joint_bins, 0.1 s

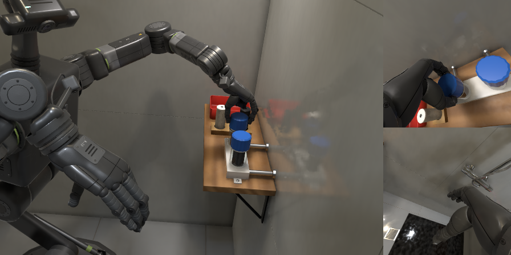R joints 130 77 -76 118 -87 98 -138, 400 -340 275, 0 0 -100, 100 0 0, 96, tips 15 -12 123, 21 106 124, 4 106 125, -13 107 122, -28 104 102. L joints 118 52 -101 100 68 -78 69, 585 278 131, 0 0 -100, -95 -32 0, 52, tips 15 -13 124, 24 -80 125, 6 -80 125, -10 -42 56, -22 -42 51. Torso joints 191. Base. Camera 592 -729 688, -14 85 -52, 98 19 6

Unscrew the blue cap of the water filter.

128 128 128 128 128 128 128 255 128 128 128 128 128 128 128 128 128 128 128 128 128 128 128 128 115 125 117 131 107 163 100 128 128 128 128 128 128 128 128 128 129 127 128 128 128 128 128 128 128 128
